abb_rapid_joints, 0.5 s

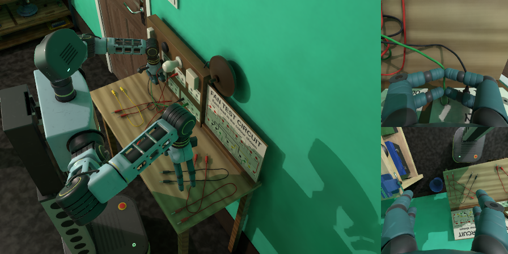R joints 23 126 4 117 -46 98 114, 313 -355 437, 0 0 -100, 0 100 0, 112, tips 19 -66 131, 19 66 131, -19 66 131, -19 -66 131. L joints 33 62 -42 86 66 -81 -66, 470 418 52, 4 0 -100, -16 99 0, 0, tips 19 6 109, 19 -7 109, -19 -8 109, -19 8 108. Torso joints 743. Base. Camera 103 -936 1382, 25 59 -77, 93 -37 2
T_ROB_R: MoveAbsJ [22.6,126.3,4.0,116.6,-46.2,98.4,113.8], vmax, fine, tool0;
T_ROB_R: g_MoveTo 111.7;
T_ROB_R: Set_thumb [18.6,-65.9,131.2];
T_ROB_R: Set_index [18.6,65.7,131.2];
T_ROB_R: Set_middle [-18.6,65.7,131.2];
T_ROB_R: Set_ring [-18.6,-65.7,131.2];
T_ROB_L: MoveAbsJ [32.8,62.1,-42.3,86.2,66.4,-80.9,-65.6], vmax, fine, tool0;
T_ROB_L: g_MoveTo 0.0;
T_ROB_L: Set_thumb [18.6,6.1,109.4];
T_ROB_L: Set_index [18.6,-7.3,109.3];
T_ROB_L: Set_middle [-18.6,-8.5,108.5];
T_ROB_L: Set_ring [-18.6,8.1,108.5];
Set_torso [743.2];
Set_base [0.0,0.0,0.0];

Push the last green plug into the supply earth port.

T_ROB_R: MoveAbsJ [22.8,126.2,3.9,116.7,-46.2,98.4,113.8], vmax, fine, tool0;
T_ROB_L: MoveAbsJ [31.6,63.5,-42.0,88.3,66.9,-80.4,-64.6], vmax, fine, tool0;
T_ROB_L: g_MoveTo 24.1;
T_ROB_L: Set_thumb [18.6,21.0,109.1];
T_ROB_L: Set_index [18.6,-20.7,109.0];
T_ROB_L: Set_middle [-18.6,-20.5,109.3];
T_ROB_L: Set_ring [-18.6,20.5,109.5];
Set_base [0.4,0.1,-0.1];
